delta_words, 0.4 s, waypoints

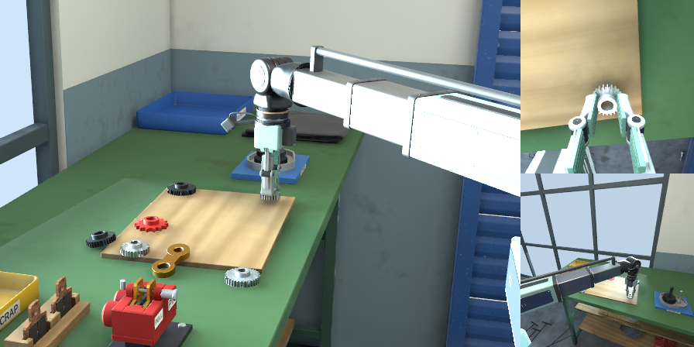R 32 484 1503, 0 100 0, 31 0 95, 24. Base. Camera 1350, 1 29 96, 100 -2 0

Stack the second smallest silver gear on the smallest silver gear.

R right 4 up 74 away 57 tipaway 0 close 10 B499500500
